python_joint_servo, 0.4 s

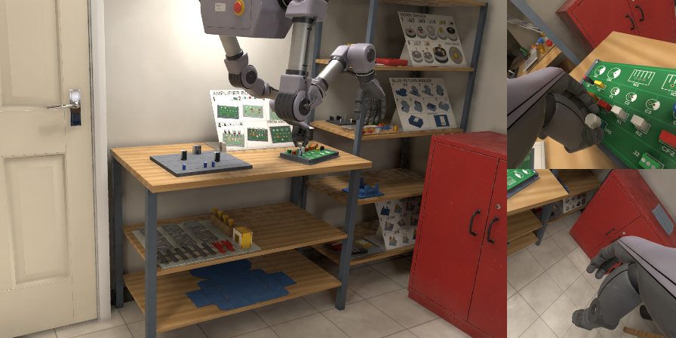R joints -15 3 140 0 -100 0, 313 -288 283, -21 -5 -98, 98 0 -21, 60, tips 15 9 125, 24 84 126, 5 84 125, -14 85 122, -36 84 110. L joints 23 -2 52 22 -40 -38, 584 203 54, 5 -1 -100, -90 43 -5, 21, tips 15 -29 124, 22 -65 125, 5 -65 125, -12 -41 59, -27 -38 54. Torso joints 659. Base. Camera -1199 -1228 564, 69 67 -27, 71 -71 6
right.servo_j([-0.261, 0.050, 2.443, -0.006, -1.746, 0.000])
right.gripper.move(0.060)
right.move_thumb(0.015, 0.009, 0.125)
right.move_index(0.024, 0.084, 0.126)
right.move_middle(0.005, 0.084, 0.125)
right.move_ring(-0.014, 0.085, 0.122)
right.move_little(-0.036, 0.084, 0.110)
left.servo_j([0.398, -0.030, 0.914, 0.382, -0.702, -0.660])
left.gripper.move(0.021)
left.move_thumb(0.015, -0.029, 0.124)
left.move_index(0.022, -0.065, 0.125)
left.move_middle(0.005, -0.065, 0.125)
left.move_ring(-0.012, -0.041, 0.059)
left.move_little(-0.027, -0.038, 0.054)
torso.move(0.659)
base.move(0.000, 0.000, 0.000)

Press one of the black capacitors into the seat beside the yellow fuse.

right.servo_j([-0.260, 0.045, 2.442, -0.009, -1.745, -0.003])
right.move_ring(-0.015, 0.086, 0.122)
left.servo_j([0.395, -0.030, 0.933, 0.376, -0.715, -0.652])
left.gripper.move(0.031)
left.move_thumb(0.015, -0.023, 0.125)
left.move_index(0.022, -0.071, 0.125)
left.move_middle(0.005, -0.071, 0.125)
left.move_ring(-0.011, -0.040, 0.066)
left.move_little(-0.027, -0.037, 0.059)
